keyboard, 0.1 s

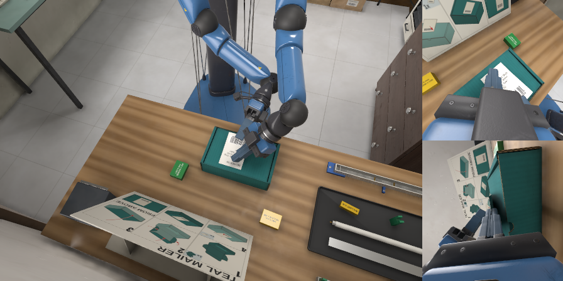R 58 789 448, -52 20 -83, 7 98 19, 0. L 41 765 357, -66 71 -24, -35 0 94, 0. Base. Camera 1680, -5 88 48, 100 5 0

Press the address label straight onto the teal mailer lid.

R> x1 L> a4 f6 w1
